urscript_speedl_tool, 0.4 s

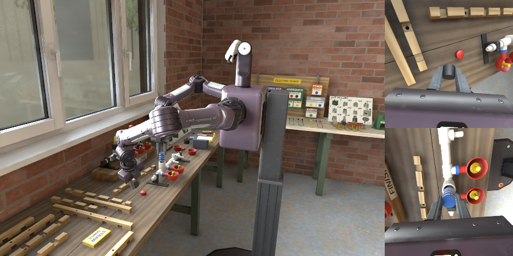R -161 540 1417, 0 100 0, 95 0 -31, 27. L -255 594 1140, 8 91 42, 59 -38 71, 25. Base. Camera 692, 1 27 96, 100 -2 0

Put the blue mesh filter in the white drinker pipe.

speedl(in_tool([0.002, 0.001, 0.027, 0.00, 0.00, 0.00]), a=5) # right
rq_move(254) # right
speedl(in_tool([0.000, 0.000, 0.000, 0.00, 0.00, 0.00]), a=5) # left
rq_move(255) # left
set_base([0.000, 0.000, 0.000])
